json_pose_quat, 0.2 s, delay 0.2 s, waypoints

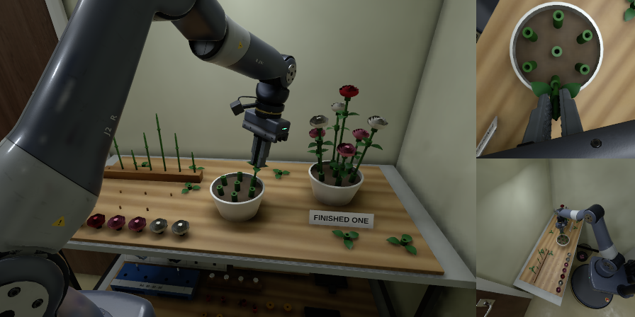R 477 -297 150, -7 19 -98, 76 64 7, 13. Base. Camera -108 -255 477, 88 1 -48, -1 -100 -4
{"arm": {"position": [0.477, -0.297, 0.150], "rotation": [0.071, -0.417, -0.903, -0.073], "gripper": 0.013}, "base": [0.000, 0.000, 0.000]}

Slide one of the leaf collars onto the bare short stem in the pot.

{"arm": {"position": [0.476, -0.298, 0.149], "rotation": [0.071, -0.413, -0.905, -0.074], "gripper": 0.025}}
